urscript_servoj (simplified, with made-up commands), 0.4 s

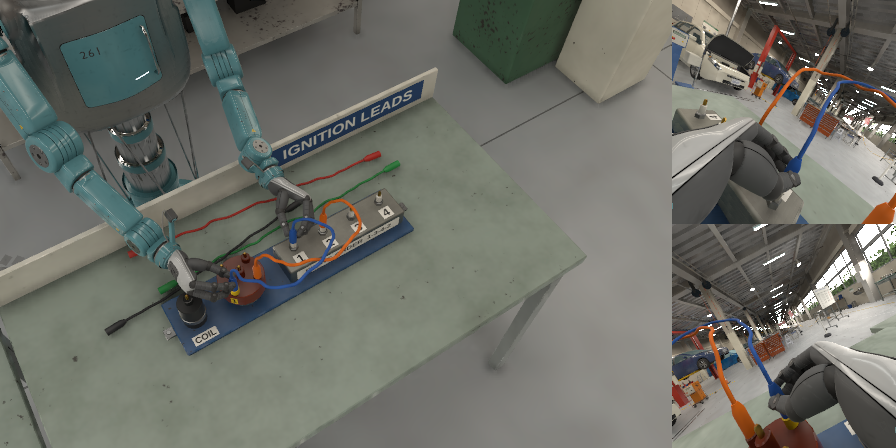R joints 42 -4 -28 33 12 14 76, 677 -15 142, 52 81 -26, 85 -49 17, 10, tips 16 35 124, 22 61 127, 5 59 124. L joints 19 4 -15 72 -55 -19 141, 634 175 129, 79 -53 -31, -57 -82 -6, 11, tips 16 -33 124, 20 -60 125, 5 -58 125. Torso joints 420. Base. Camera 1339 -185 1390, -45 30 -84, 54 84 2
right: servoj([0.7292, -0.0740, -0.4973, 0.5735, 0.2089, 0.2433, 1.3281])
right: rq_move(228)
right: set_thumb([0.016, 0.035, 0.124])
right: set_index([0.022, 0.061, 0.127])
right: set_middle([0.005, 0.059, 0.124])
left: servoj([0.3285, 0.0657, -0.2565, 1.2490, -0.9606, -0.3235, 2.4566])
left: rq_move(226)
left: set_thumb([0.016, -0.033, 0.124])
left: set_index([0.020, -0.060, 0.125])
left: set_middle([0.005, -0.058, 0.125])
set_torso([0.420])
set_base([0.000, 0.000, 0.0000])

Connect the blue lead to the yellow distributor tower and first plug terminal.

right: servoj([0.7331, -0.0753, -0.4985, 0.5672, 0.2092, 0.2487, 1.3296])
right: rq_move(208)
right: set_thumb([0.017, 0.030, 0.123])
right: set_index([0.023, 0.067, 0.126])
right: set_middle([0.005, 0.065, 0.124])
left: servoj([0.3299, 0.0642, -0.2544, 1.2463, -0.9635, -0.3209, 2.4594])
left: rq_move(209)
left: set_thumb([0.017, -0.030, 0.124])
left: set_index([0.021, -0.065, 0.125])
left: set_middle([0.006, -0.063, 0.125])
